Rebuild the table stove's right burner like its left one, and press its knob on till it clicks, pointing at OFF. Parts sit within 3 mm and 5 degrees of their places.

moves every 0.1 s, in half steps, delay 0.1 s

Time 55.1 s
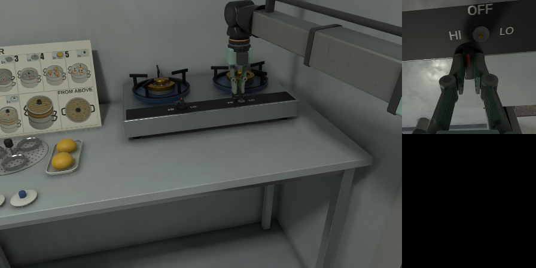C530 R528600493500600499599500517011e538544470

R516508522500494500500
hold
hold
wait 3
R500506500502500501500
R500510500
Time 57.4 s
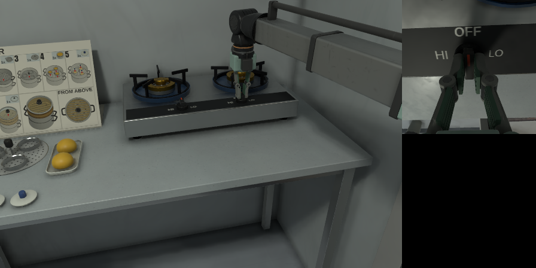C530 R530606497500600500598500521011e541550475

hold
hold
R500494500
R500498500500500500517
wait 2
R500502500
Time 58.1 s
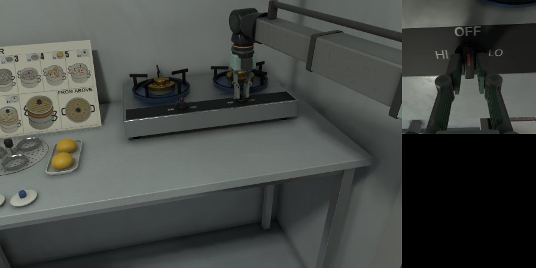C530 R530605497500600500598500521027e541550475

hold
hold
hold
R500484500
R501464498
R502434492
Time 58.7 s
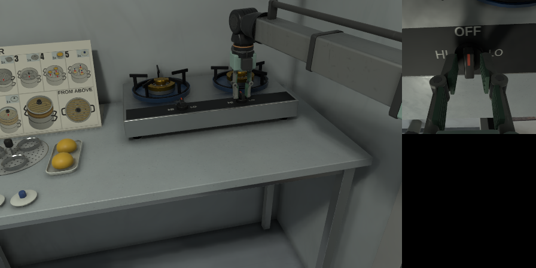C530 R530605497500600500598500521028e541550475

R505412482
R508408459
R514414439
R514434435
R513454444
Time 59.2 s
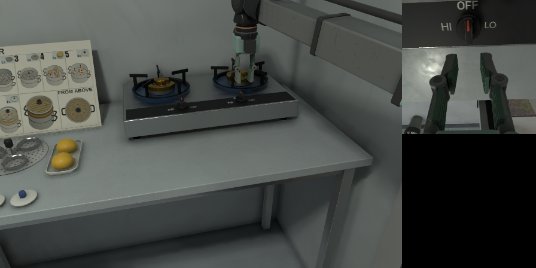C530 R531590492500600500598500521028e542536470

R508474463
hold
hold
hold
hold
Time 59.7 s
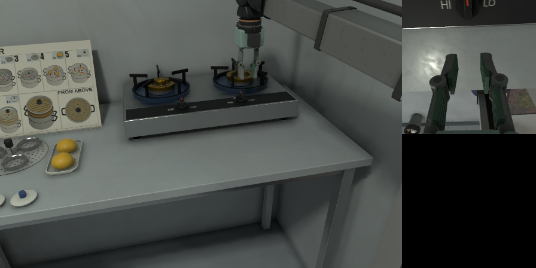C530 R533584485500600500598500521028e544531463

hold
hold
hold
hold
hold
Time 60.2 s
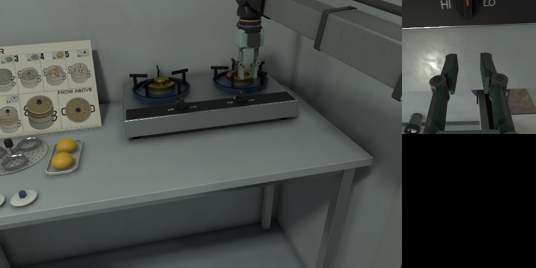C530 R533584485500600500598500521028e544531463

hold
hold
hold
hold
hold
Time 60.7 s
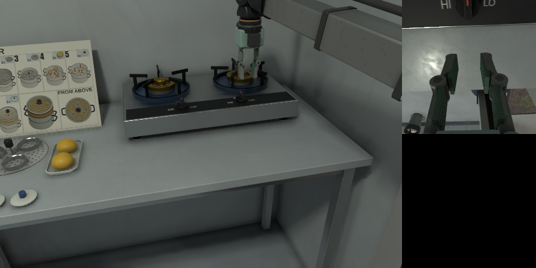C530 R533584485500600500598500521028e544531463

done
